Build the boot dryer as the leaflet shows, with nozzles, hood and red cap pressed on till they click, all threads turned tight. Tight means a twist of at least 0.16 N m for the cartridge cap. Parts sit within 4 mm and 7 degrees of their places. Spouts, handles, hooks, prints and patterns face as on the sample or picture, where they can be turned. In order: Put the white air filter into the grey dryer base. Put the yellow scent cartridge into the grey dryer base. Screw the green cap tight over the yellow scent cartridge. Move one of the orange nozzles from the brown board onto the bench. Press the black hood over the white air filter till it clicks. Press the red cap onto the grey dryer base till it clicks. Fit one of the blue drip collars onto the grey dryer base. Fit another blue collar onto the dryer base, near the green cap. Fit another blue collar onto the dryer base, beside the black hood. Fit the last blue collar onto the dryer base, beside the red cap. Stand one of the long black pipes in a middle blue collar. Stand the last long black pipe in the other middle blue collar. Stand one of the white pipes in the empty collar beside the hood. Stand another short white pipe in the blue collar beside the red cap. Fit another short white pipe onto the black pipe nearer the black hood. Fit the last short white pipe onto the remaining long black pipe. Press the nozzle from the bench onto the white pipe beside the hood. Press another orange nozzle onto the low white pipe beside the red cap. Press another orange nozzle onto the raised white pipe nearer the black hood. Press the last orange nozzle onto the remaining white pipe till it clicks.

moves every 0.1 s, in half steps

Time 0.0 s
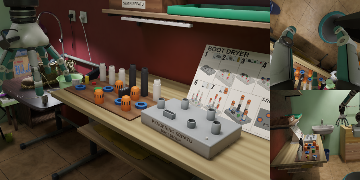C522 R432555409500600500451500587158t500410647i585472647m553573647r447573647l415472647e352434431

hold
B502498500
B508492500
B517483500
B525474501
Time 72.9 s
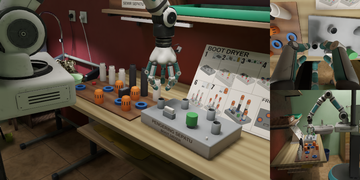C522 R525584482502600501484501401056t500464647i534488647m522529647r479529646l465489647e466449438

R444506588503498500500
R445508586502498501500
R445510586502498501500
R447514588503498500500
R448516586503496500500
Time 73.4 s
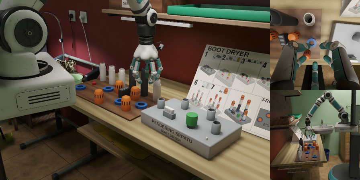C522 R512587504502600501486502401056t500464647i534488647m522529647r479529646l465489647e462453450

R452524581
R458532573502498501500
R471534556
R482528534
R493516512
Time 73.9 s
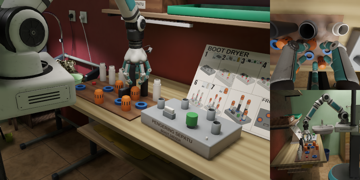C522 R501595524502600502488502401056t500464647i534488647m522529647r479529646l465489647e461460462

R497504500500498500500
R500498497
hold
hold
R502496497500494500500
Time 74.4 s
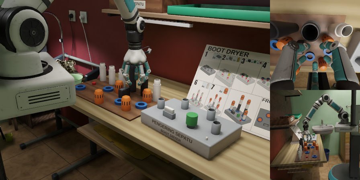C522 R501596524502600502489502401056t500464647i534488647m522529647r479529646l465489647e461461462

R506492495500488500500
R512488494500478500500
R516486492500470500500
R518486493498466499500
R517486490498464499500
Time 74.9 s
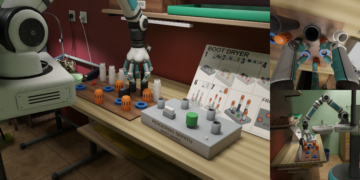C522 R504594523502600501510501401056t500464647i534488647m522529647r479529646l465489647e462460461

R516488489498464499500
R516490489498464499500
R514494491500464500500
R514500491500464500500
R514512491500468500500
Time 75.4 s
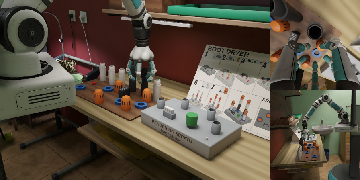C522 R508592521501600501543500410056t500464647i534488647m522529647r479529646l465489647e463460460

R513524492500472500500
R511530496500478500500
R508530496500486500500
R505518496
R501504498500498500500
